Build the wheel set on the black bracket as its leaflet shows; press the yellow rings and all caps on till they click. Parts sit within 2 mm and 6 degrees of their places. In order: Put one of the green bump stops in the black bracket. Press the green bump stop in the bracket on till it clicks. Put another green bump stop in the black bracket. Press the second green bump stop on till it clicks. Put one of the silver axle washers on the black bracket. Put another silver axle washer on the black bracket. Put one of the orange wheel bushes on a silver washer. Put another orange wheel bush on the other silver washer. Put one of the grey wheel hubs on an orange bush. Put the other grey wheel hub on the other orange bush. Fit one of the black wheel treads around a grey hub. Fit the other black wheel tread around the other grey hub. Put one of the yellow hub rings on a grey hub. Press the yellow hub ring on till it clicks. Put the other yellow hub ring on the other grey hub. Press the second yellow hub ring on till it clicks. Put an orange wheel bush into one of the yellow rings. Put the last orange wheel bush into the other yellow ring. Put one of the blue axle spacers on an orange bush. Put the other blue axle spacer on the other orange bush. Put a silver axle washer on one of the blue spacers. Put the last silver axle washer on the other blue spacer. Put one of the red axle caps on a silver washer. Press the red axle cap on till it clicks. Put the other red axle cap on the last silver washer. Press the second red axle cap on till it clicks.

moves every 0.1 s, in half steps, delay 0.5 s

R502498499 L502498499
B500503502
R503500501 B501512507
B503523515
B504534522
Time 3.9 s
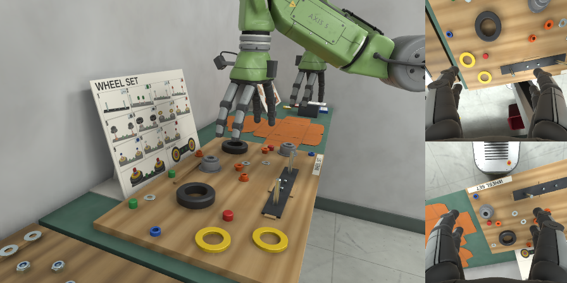C518 R577537475500600500439500421126t518426647i518574647m482574647r482426647e649501467 L521537397500600500561500579126t518574647i518426647m482426647r482574647e593502388

L493506490 B505544527
B506551531
B506556534
B506557536
B505556536
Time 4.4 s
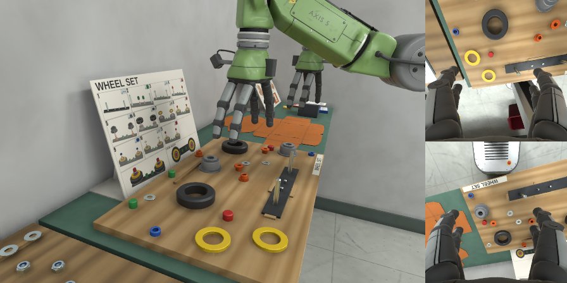C518 R572537469499600499441499419126t518426647i518574647m482574647r482426647e645501463 L518536390499600499559501581126t518574647i518426647m482426647r482574647e590502384

B505552533
L505496502 B505546529
B504539524
B503529519
B502518512
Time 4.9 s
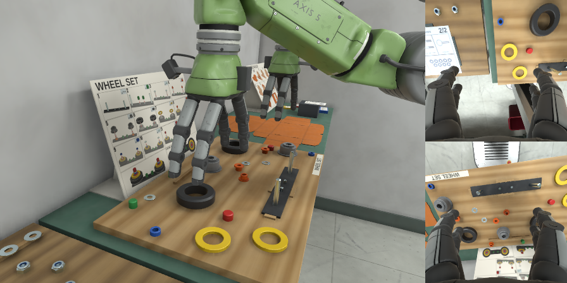C518 R542537432500600500453500412126t518426647i518574647m482574647r482426647e615501436 L500537346500600500547500588126t518574647i518426647m482426647r482574647e573502350

R507498506
hold
hold
hold
hold
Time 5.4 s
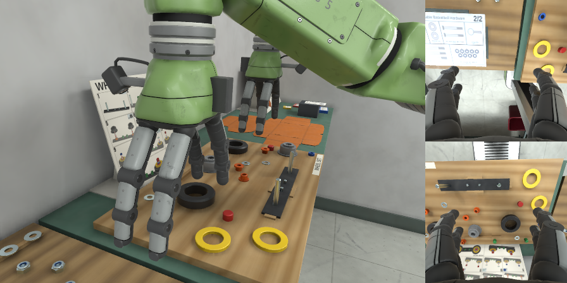C518 R529537409500600501460501408126t518426647i518574647m482574647r482426647e602501421 L494537320500600500540500592126t518574647i518426647m482426647r482574647e566502331

hold
hold
hold
hold
hold
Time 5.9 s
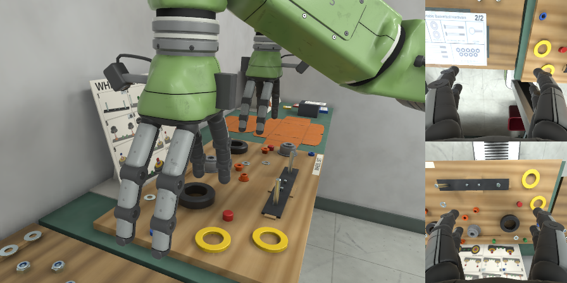C518 R529537410500600500461500408126t518426647i518574647m482574647r482426647e601500419 L494537321500600499540501592126t518574647i518426647m482426647r482574647e566502329

hold
hold
hold
hold
hold
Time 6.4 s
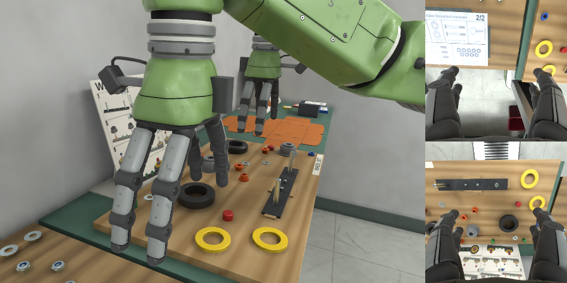C518 R529537409500600500461500408126t518426647i518574647m482574647r482426647e601500419 L494537320500600500540500592126t518574647i518426647m482426647r482574647e565502329

hold
hold
hold
hold
hold
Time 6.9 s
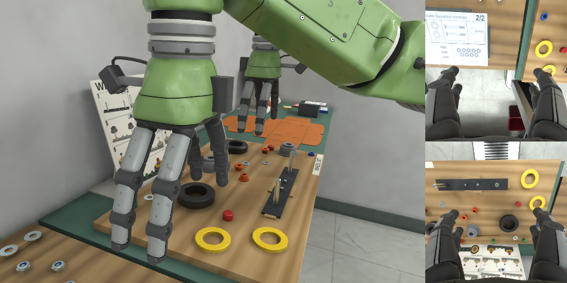C518 R529537409500600500461500408126t518426647i518574647m482574647r482426647e601500419 L494537320500600500540500592126t518574647i518426647m482426647r482574647e565502329

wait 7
R501500502 Lt500499500i500501500m500501500r500499500
R488506507501500502500t500506500i500494500m500494500r500506500 Lt500494500i500506500m500506500r500494500
R474512516502500506500t500512500i500489500m500489500r500511500 Lt500488500i500512500m500512500r500488500
R454522524505500511500t500511500i500489500m500489500r500511500 Lt500489500i500512500m500512500r500488500
R438530533506500513500t500509499i500489499m500489499r500511499 Lt500491500i500511500m500511500r500489500
R426536541506500515500t500506500i500489500m500489500r500511500e459536505 Lt500494500i500511500m500511500r500489500
R421538543505500517500t500505500i500489500m500489500r500511500 Lt500495500i500511500m500511500r500489500
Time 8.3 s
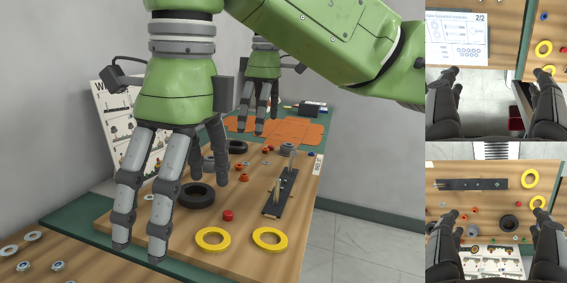C518 R528538410500600500461500408126t518428647i518572647m482572647r482428647e600501419 L494537320500600500540500592126t518572647i518428647m482428647r482572647e565502329

R419538546506502519500t500505500i500488500m500488500r500512500 Lt500495500i500511500m500511500r500489500
R419536544509502520500t500507500i500489498m500489498r500511498 Lt500493500i500511497m500511497r500489497
R421538543509500520500t500508500i500489493m500489493r500511493 Lt500492500i500511493m500511493r500489493
R421540543508500518500t500509500i500488487m500488487r500512487 Lt500491499i500512487m500512487r500488487
R421544545508500518500t500509497i500488486m500488486r500512486 Lt500491497i500512487m500512487r500488487
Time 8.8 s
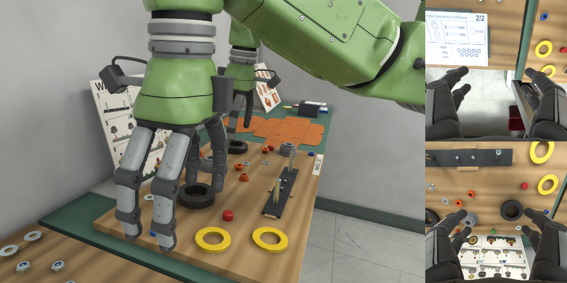C518 R512545418491599504461500408097t518442647i518555647m482555647r482445647e592508420 L494537320500600500540500592097t518558647i518445647m482445647r482555647e565502329

R422546542508500518500t500509494i500489491m500489491r500511491 Lt500491494i500511491m500511491r500489491
R428554540506500519500t500509491i500496496m500496496r500504496 Lt500491491i500504496m500504496r500496496
R434562535507500521500t500510488i500497499m500497499r500503499 Lt500489487i500502499m500502499r500498499
R451572528508500518500t500511489i500498499m500498499r500502499 Lt500489489i500502499m500502499r500498499
R467574519507500517500t500508494 Lt500493496
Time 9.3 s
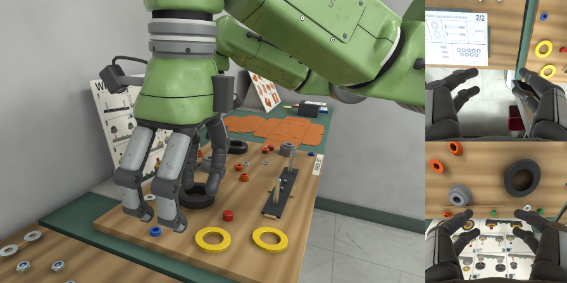C518 R489556430476597511460500408067t518453647i518536637m482536637r482464637e580515422 L494537320500600500540500592066t518546646i518464637m482464637r482536637e565502329

R484560509506500513500t500505502i500487495m500487495r500513495 Lt500497504i500513495m500513495r500487495
R497540503t500493505i500499500m500499500r500501500 Lt500507505i500501500m500501500r500499500
R503520501500500504500t500499499 Lt500501497
R503506501t500504495i500502501m500502501r500498501 Lt500499495
R503500501501500502500t500517490i500485493m500485493r500515493 Lt500496496
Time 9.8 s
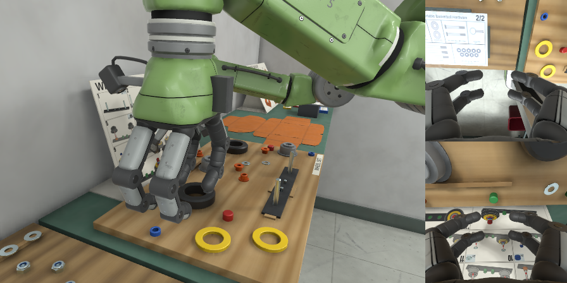C518 R472573439463591517460500409042t518470632i518528631m482528631r482472631e572517424 L494537320500600500540500592042t518529631i518472631m482472631r482528631e565502329

Rt500498499i500502501m500502501r500498501
Rt500499501i500503501m500503501r500497501 Lt500495498i500505498m500505498r500495498
Rt500494503i500510504m500510504r500490504 Lt500498500i500499500m500499500r500501500
hold
Lt500501501i500497501m500497501r500503501
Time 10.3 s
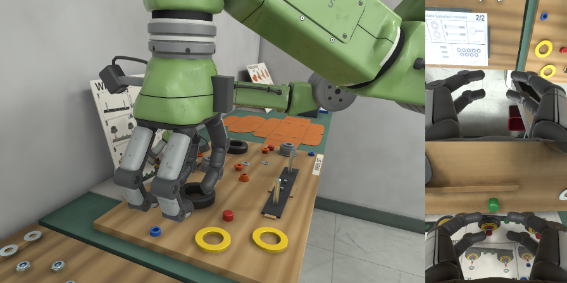C518 R470580440458589518460500409030t518476629i518522629m482522629r482478629e573520424 L494537320500600500540500592040t518529631i518474630m482474630r482526631e565502329

hold
hold
hold
hold
R504498498 L504498500
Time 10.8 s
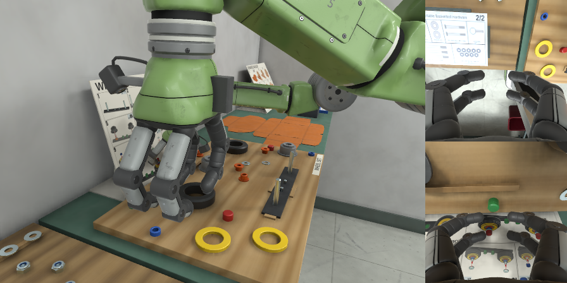C518 R470581440458589518460500409038t518473631i518527631m482527631r482473631e573520424 L494537320500600500540500592038t518527631i518473630m482473630r482527631e565502329

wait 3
R504510505t500507500i500494500m500494500r500506500 L498504516500516500500
R508524508t500512500i500489500m500489500r500511500 L490512533500532500500
R507526506t500503499i500497499m500497499r500503499 L484520548500548500500
R503518503t500502498i500496497m500496497r500504497 L480526559500560500500
Rt500499500i500496500m500496500r500504500e498498501 L478528564501566502500e479520511
Rt500501501i500496501m500496501r500504501e498496501 L478528564501568502500e480512513
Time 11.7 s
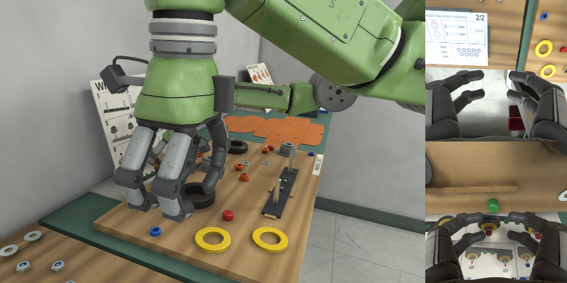C518 R470581440458589518460500409036t518474631i518526631m482526631r482474631e573520424 L494537321500600500544500590038t518527631i518473631m482473631r482527631e565502329

Rt500503501i500497501m500497501r500503501 L479528561500568500500e481506512
Rt500504500i500498500m500498500r500502500 L479528563500566500500e480504513
R502498499t500501499i500498499m500498499r500502499 L478528564503566501500e478502516
Rt500502499i500494498m500495498r500505498e498498501 L477528562503568501500e475508517
Rt500503497i500491496m500492496r500508496 L477526562501568502500
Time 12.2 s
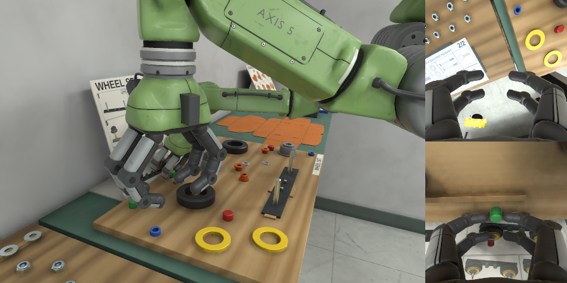C518 R471586441458589518460500409021t518480630i518518630m482518630r482482630e574521424 L488544334500600499580500559038t518527631i518473631m482473631r482527631e561507331

R500496500t500504498 L478528564501566502500
R503486501t500506498i500492497m500494498r500506498 L478528564501566502500
R507476501500498500500 L477528562501566502500
R527472497500492500500i500493498m500499501r500501501 L479526561503568501500
R553474492500486500500t500504499i500494498m500501502r500499502 L479526563503568501500
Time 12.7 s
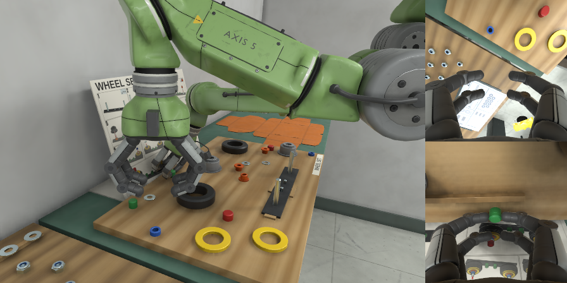C518 R471586440458589518460500409016t518483630i518515630m482513629r482487629e574520424 L482552351501600499600499500038t518527631i518473631m482473631r482527631e555508336

R581482491500480500500t500503499i500495498m500503502r500497502 L479526563501566502500
R602488489500476500500t500502498i500496498 L479528563501566502500
R610492487500474500500t500502499i500497499m500503501r500497501 L477528562501566502500
R612496487500472500500t500502499 L477528562501568502500
R612498487500472500500t500502499i500498499m500502501r500498501 L479532561501568502500
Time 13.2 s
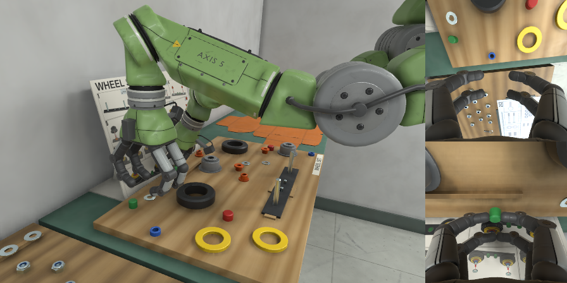C518 R474581440458589517463500407015t518484631i518514631m482507627r482493627e577521424 L475560369500600500581500441038t518527631i518473631m482473631r482527631e547512342

R611498485499472498500m500502501r500498501 L479538557501566502500
R611496485499472498500 L480544550501566502500
R609496486500474500500t500501500 L485548541501564502500
R611496485500474500500 L491546525501548502500
R611498485499472498500 L497536508503528501500
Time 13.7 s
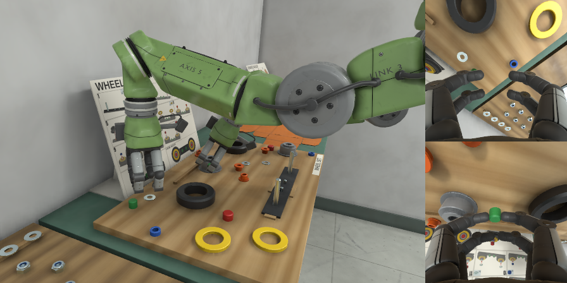C518 R501578436454589507486500401016t518483631i518515631m482511629r482489629e604528423 L468568386500600499531499405038t518527631i518473631m482473631r482527631e538513351

R606498487499474498500 L500520500503512501500
R597498487500476500500
R573498488500482500500i500498499
R549498492500488500500
R524500496
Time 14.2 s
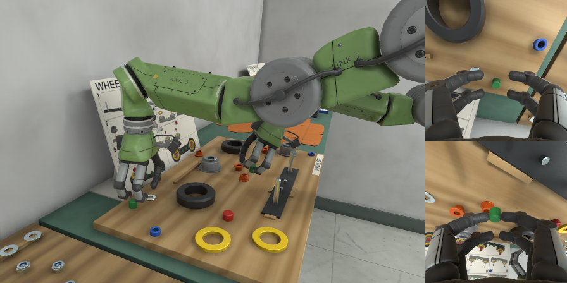C518 R533577432455589494513500401017t518482631i518515631m482512630r482488630e637526417 L464581397500600500477500403038t518527631i518473631m482473631r482527631e531512359

hold
hold
hold
R502498499
hold
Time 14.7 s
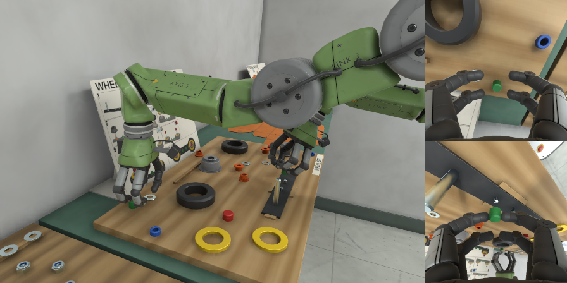C518 R550577429456589488527500404017t518482631i518515631m482512630r482488630e649521410 L464582397500600500476500403038t518527631i518473631m482473631r482527631e531513359

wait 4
L501500497
hold
hold
hold
R502506499
R501514497
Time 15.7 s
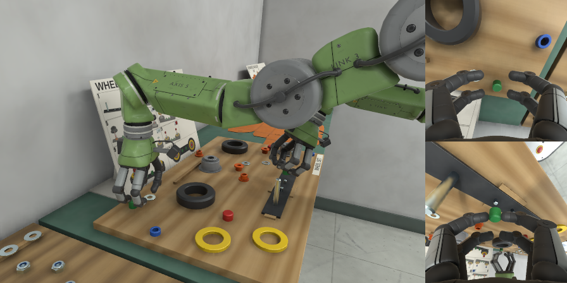C518 R550577430456589488527500404017t518482631i518515631m482512630r482488630e650521409 L464582397500600500476500403038t518527631i518473631m482473631r482527631e531513359

R501516497
R499516498
R501518497
R502518499
R502516499
R502514499
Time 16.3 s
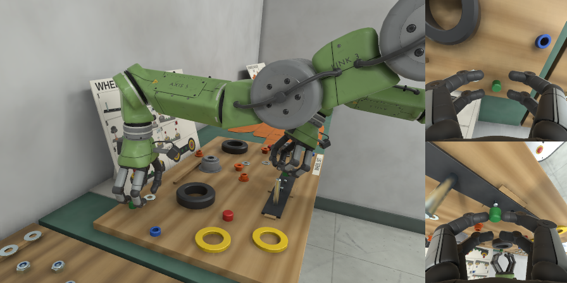C518 R550578429456589488527500404017t518482631i518515631m482512630r482488630e650521409 L464582397500600500476500403038t518527631i518473631m482473631r482527631e531513358

R502508499
Re496512500
hold
hold
Rt500501499i500499500
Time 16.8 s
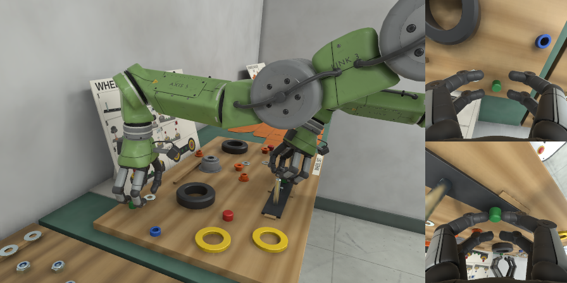C518 R550583429456589488527500404017t518482631i518515631m482512630r482488630e650522410 L464582397500600500476500403038t518527631i518473631m482473631r482527631e531513358

R502498499
Rt500499500i500501500
R502496499t500498500i500501500m500502500r500498500
R500490500t500498500i500502500m500503500r500497500
R499482498t500497500i500503500m500504500r500496500
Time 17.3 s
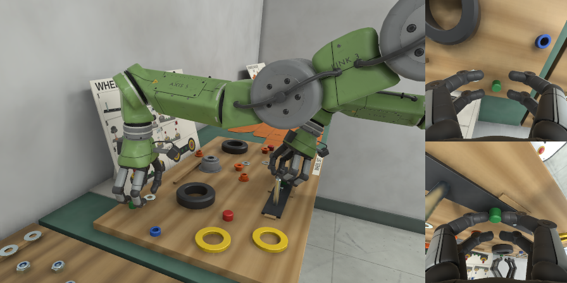C518 R550584429456589488527500404016t518482631i518515631m482512630r482488630e650523410 L464582396500600500476500403038t518527631i518473631m482473631r482527631e531513358

R501480497t500496500i500505500m500507500r500493500
R504482498t500498500
R502488499m500505501r500495501
hold
hold
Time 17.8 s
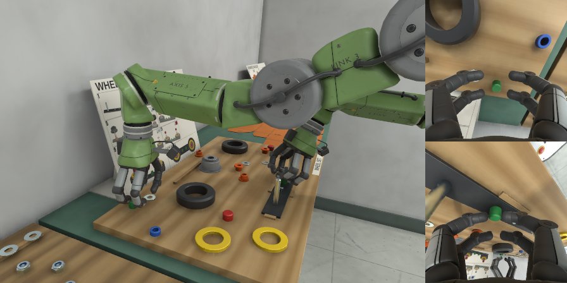C518 R550582429456589488527500404020t518480631i518517631m482514630r482486630e650523410 L464582397500600500476500403038t518527631i518473631m482473631r482527631e531513358

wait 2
R500502500503498488500t500505500i500497500m500497500r500503500
R497506499507498475500t500507500i500494500m500495500r500505500e460518533 Le498498501
R497506499508500468500m500495500r500505500
R497506499508500468500t500504500i500494500m500495500r500505500
R497506499509500470500i500494500m500495500r500505500
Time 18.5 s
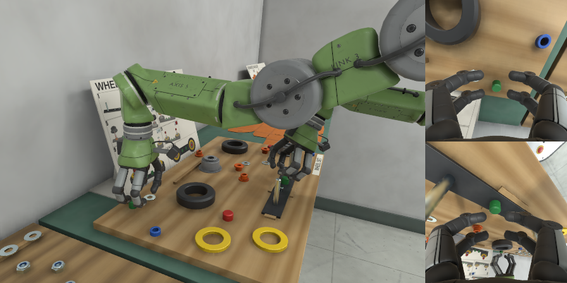C518 R550580429456589488527500404027t518478631i518521631m482521631r482479631e650522410 L464582397500600500476500403038t518527631i518473631m482473631r482527631e531513358

R499506498509500470500t500502500i500494500m500495500r500505500 L502498499
R499506498509500470500t500503500i500494500m500495500r500505500
R500506500509500470500t500504500i500494500m500495500r500505500
R500510500t500504500i500494500m500495500r500505500
R502514499501500493500t500504500m500494500r500505500
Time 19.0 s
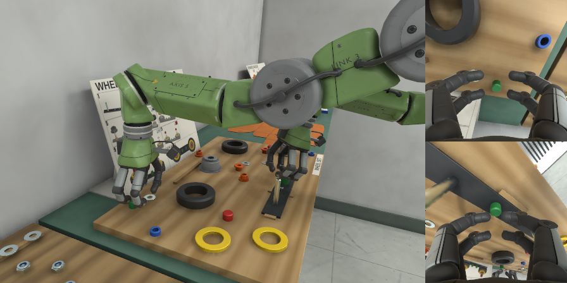C518 R550582429478597493528499404013t518485631i518515631m482515631r482485631e638525418 L463582397500600500476500403038t518527631i518473631m482473631r482527631e531513358

R504522498t500504500i500498500r500505500
R506530498
R506534498r500503499
R506536498
R507536497
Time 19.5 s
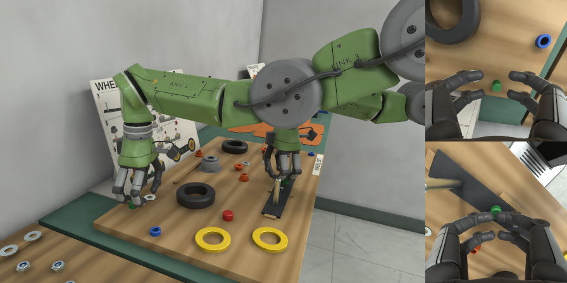C518 R550583430499600500527500404000t518490631i518506631m482509631r482491631e627525421 L463582397500600500476500403038t518527631i518473631m482473631r482527631e531513359

R507536497i500499504
hold
Rt500495504i500500505
R507530497t500494505i500507505m500505499r500494499 L498502501t500496500i500503500m500503500r500497500
R507512497t500487506i500515506m500511499r500489499 L494516501t500490500i500508500m500508500r500492500
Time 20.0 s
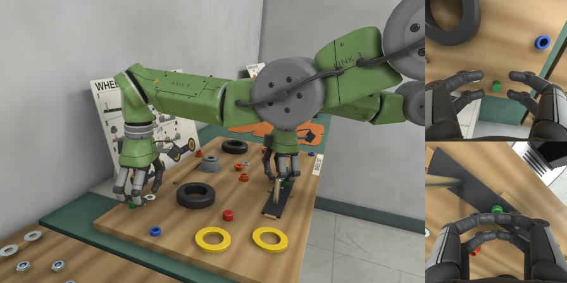C518 R549585430500600501527501404000t518493627i518505626m482507632r482494632e625526421 L464582396500600500476500403038t518527631i518473631m482473631r482527631e530512359

R507490501t500480507i500524507m500516499r500484499 L491528499t500494500i500506500m500506500r500494500
R501478513499498503500t500476508i500528507m500514500r500486500 L493528499t500499499i500503499m500503499r500497499
R496476530499496503500t500486503i500523503m500509500 L499520498t500503500i500502500m500502500r500498500
R490480559499494503500t500500499i500504500 L504508498t500499500i500505500m500505500r500495500
R484484585500490500500t500506498i500494499 Lt500497500
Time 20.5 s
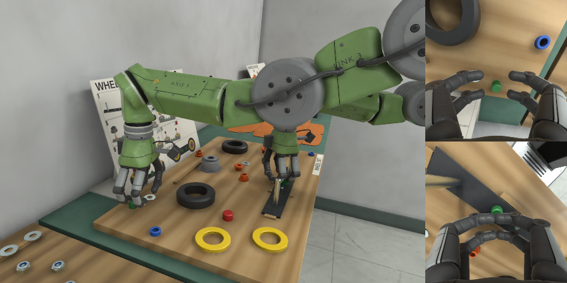C518 R550585430501600501527501404000t518492625i518505625m482509631r482491631e625526421 L464583396500600500476500403035t518525631i518474631m482474631r482526631e530513359

R478490601502490499500t500505498i500491499 Lt500495500i500505500m500505500r500495500
R475496609502488499500i500494499 Lt500496500
R476498611504488498500 Lt500501500i500501500m500501500r500499500
R476496611504488498500 L502500499t500500499i500503499m500504498r500497498
R476496611504490498500 Lt500499498i500505497m500507497r500493497
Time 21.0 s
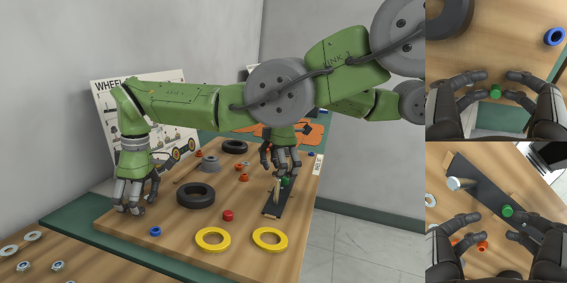C518 R548581437500600500530499405048t518470633i518534632m482524631r482476631e623525421 L462589396500600500476500403025t518521631i518480630m482480630r482520630e529513359

R478496610504490498500 L504498498t500496498i500507496m500508496r500492496
R478496610504488498500 L504486498500504500500t500497498
R476494611504488498500 L507474501500508500500i500503499
R476494611504488498500 L528464505500516500500t500500502i500494504m500500501r500500501
R475496609503488501500 L555460511500524500500
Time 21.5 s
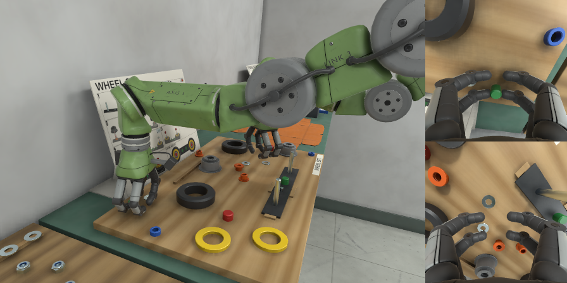C518 R541579468502600500541499409034t518475631i518525631m482525631r482475631e604525430 L462589396500600500476500403016t518517630i518486630m482484630r482516630e529513359

R477496608504490500500 L581470515499534498500t500501502
R479496607504490500500 L598482521499538498500m500502500r500498500
R478502596504490498500 L605492522499540498500m500502499
R479508583504490498500 L608498523499542498500
R485518552 L608502523499542498500
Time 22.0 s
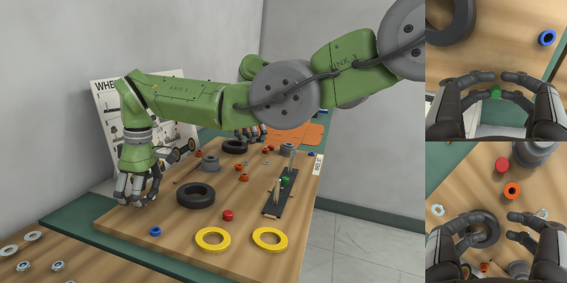C518 R535579498505600501550499414033t518475631i518525631m482525631r482475631e589520448 L466583397499600500468500405010t518514629i518489629m482484631r482516631e535515358

R494522522503496503500 L607502521499540498500m500503499r500497499
R500514504 L607500521499540498500r500497498
R501502497 L607498521501540497500
L607500521501540497500r500497498
L607502521499542498500m500503498r500497498
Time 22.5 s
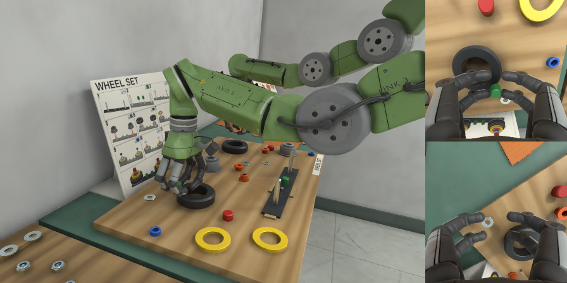C518 R530580522506600502557498418033t518475631i518525631m482525631r482475631e579510464 L489579403499600500440499420014t518515630i518485631m482484631r482516632e550522354

L606502524499542498500
L605500522501540497500
L601500522501538497500m500504498r500496498
L593500519499536498500
L571500513499526498500
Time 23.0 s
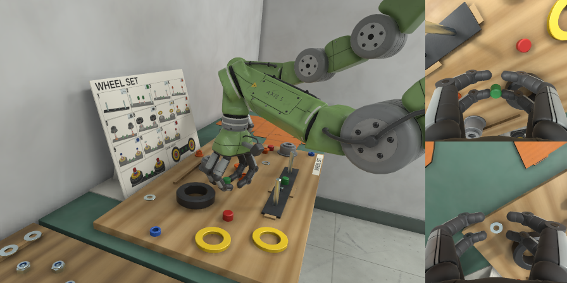C518 R529583526505600504559500419033t518475631i518525631m482525631r482475631e577509467 L520579410499600500413499451014t518515630i518485631m482484631r482516631e568526347

L547500508501518497500
L523500503
hold
hold
L501498497
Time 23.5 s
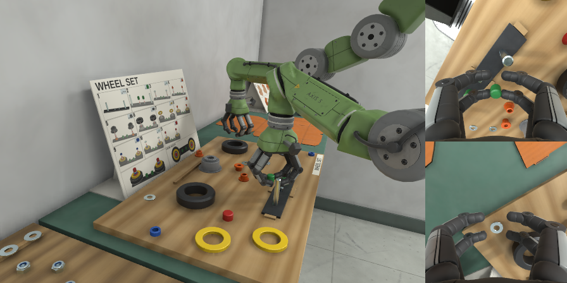C518 R529583526505600504559500419033t518475631i518525631m482525631r482475631e577509467 L546579416499600499401499484014t518515630i518485631m482484631r482516630e574527344

Lm500505499r500495499
hold
hold
Lm500505498r500495498
hold
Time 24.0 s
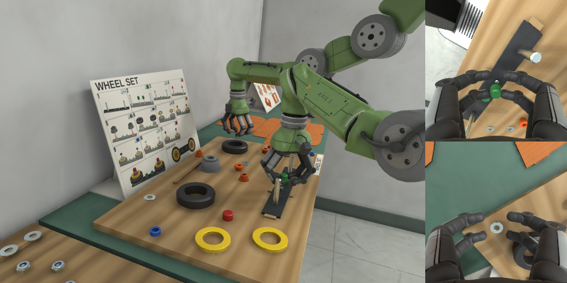C518 R529583526505600504559500419033t518475631i518525631m482525631r482475631e577509467 L551579417500600500401500489014t518515630i518485631m482484631r482516630e575527344

R500498496
Lm500505497
Lr500495497
hold
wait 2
L499508498
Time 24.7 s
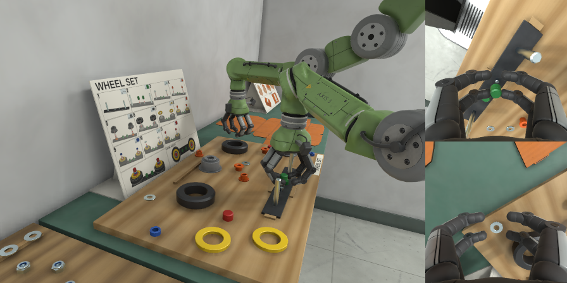C518 R529583525505600504559500419033t518475631i518525631m482525631r482475631e577509466 L551579417500600500401500489014t518515630i518485631m482485631r482516631e575527344

L498514496
L498516496
L498516496m500505497
L499518498r500494497
L499518498
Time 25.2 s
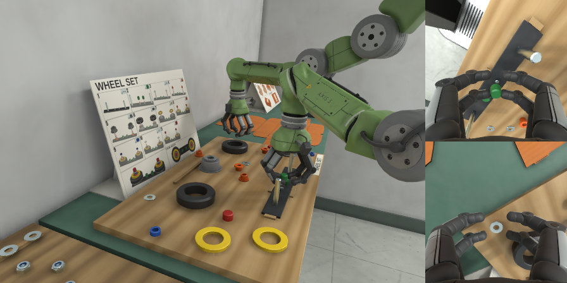C518 R529583525505600504559500419033t518475631i518525631m482525631r482475631e577509466 L551579417500600500401500489014t518515630i518485631m482485631r482515631e575527344

L501516497
L501514497
L501508497
Lm500506498
hold
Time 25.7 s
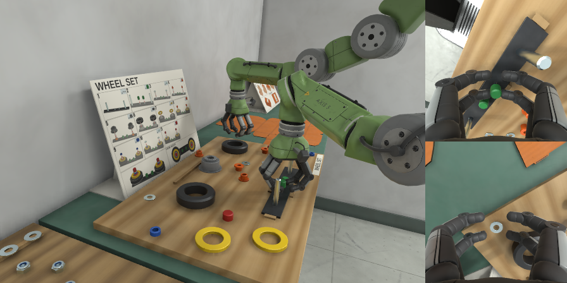C518 R529583525505600504559500419033t518475631i518525631m482525631r482475631e577509466 L550584416500600500401500489014t518515630i518485631m482485630r482515631e575528344

Lr500495498
Lt500503500i500497500m500503498r500498498
L501498497t500506501i500493500m500498499r500503499
Lt500506500i500494500m500497499r500504499
Lm500496499r500504499
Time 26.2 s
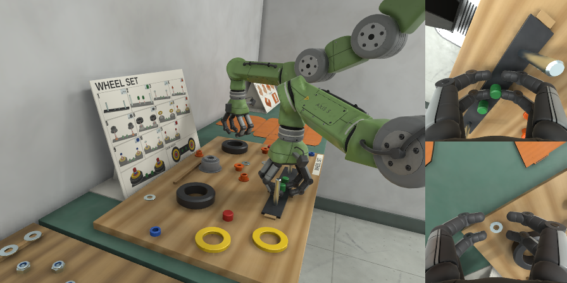C518 R529583525505600504559500419033t518475631i518525631m482525631r482475631e577509466 L550587416500600500401500489014t518515630i518485631m482484630r482515630e575529343

L501496497m500496500r500504501
L501488497m500497501
L501482497
L501478497m500499501r500501501
L502478499
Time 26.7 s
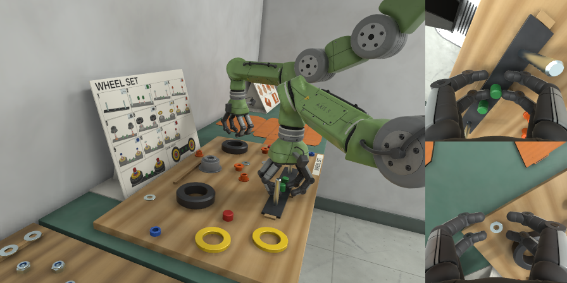C518 R529583525505600504559500419033t518475631i518525631m482525631r482475631e577509466 L550587416500600500401500489026t518521631i518479631m482482629r482518629e575529343

hold
L499496498
hold
hold
Lt500497500i500503500m500503500r500497500
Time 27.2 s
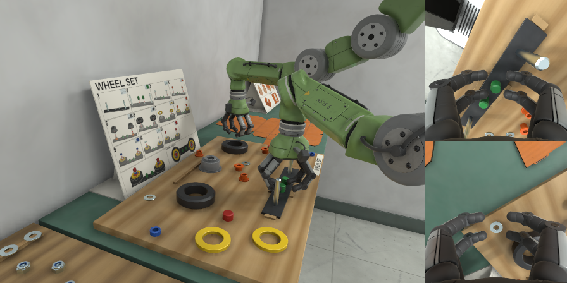C518 R529583525505600504559500419033t518475631i518525631m482525631r482475631e577509466 L550583416500600500401500489027t518522630i518479631m482479630r482521630e575528343

L501498497t500495500i500505500m500505500r500495500
Lt500495500i500505500r500495500
L503498497t500496500i500505500m500505500r500495500
Li500505500m500505500r500495500
Lt500498500i500505500m500505500r500495500
Lt500497500i500505500m500505500r500495500
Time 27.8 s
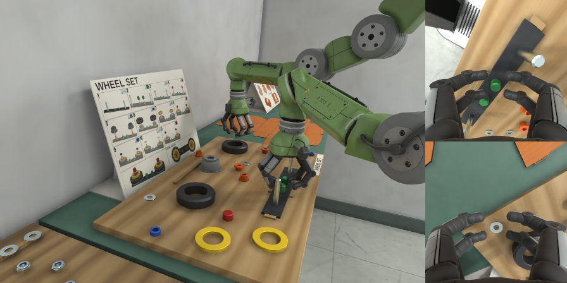C518 R529583525505600504559500419033t518475631i518525631m482525631r482475631e577509466 L550582416500600500401500489025t518520630i518480631m482480630r482520631e575527344

Lt500496500i500505500m500505500r500495500
Lt500496500i500505500m500505500r500495500
Lt500496500i500505500m500505500r500495500
Lt500496500i500505500m500505500r500495500
Lt500496500
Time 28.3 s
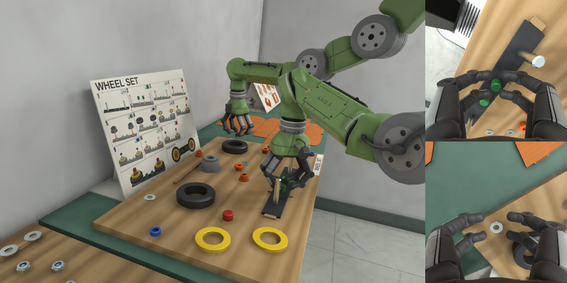C518 R529583525505600504559500419033t518475631i518525631m482525631r482475631e577509466 L550582416500600500401500489011t518514631i518488631m482488630r482512631e575527343

Lt500496500
L501500497t500500499i500502499
L501502497t500498498i500505497m500505497r500494497
L500502496
hold
